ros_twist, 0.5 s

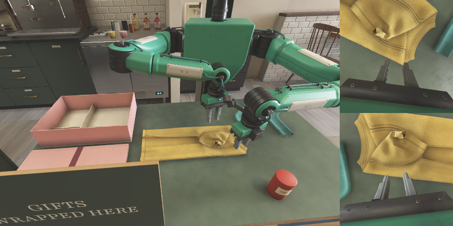R 436 22 78, 8 3 -100, 55 -84 2, 32. L 554 131 65, -11 -1 -99, -58 82 5, 32. Base. Camera 1023 -37 541, -77 -18 -61, -22 98 -2

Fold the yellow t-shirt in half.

right_twist: {linear: {x: -0.037, y: 0.105, z: -0.019}, angular: {x: 0.06, y: -0.13, z: -0.40}}
right_gripper: {position: 0.032}
left_twist: {linear: {x: -0.009, y: 0.017, z: -0.014}, angular: {x: -0.02, y: -0.13, z: -0.43}}
left_gripper: {position: 0.032}
cmd_vel: {linear: {x: 0.000, y: 0.000}, angular: {z: 0.000}}
